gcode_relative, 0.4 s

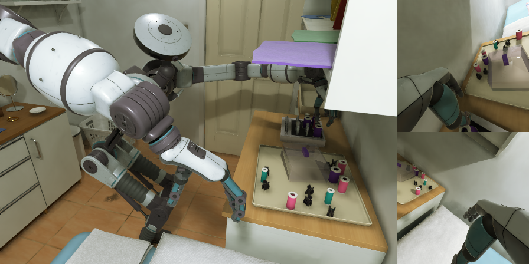R 472 -684 290, 0 0 -100, 100 0 0, 119, tips 21 -14 152, 30 130 154, 6 130 155. L 909 167 150, 0 0 -100, -65 76 0, 26, tips 21 -25 153, 22 -90 155, 9 -54 92. Base. Camera 551 -1133 701, -18 87 -45, 98 20 0

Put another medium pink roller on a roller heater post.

T2 G91 G1 X21.9 Y-93.5 Z-0.1 A-0.3 B0.3 C6.5 S25.8
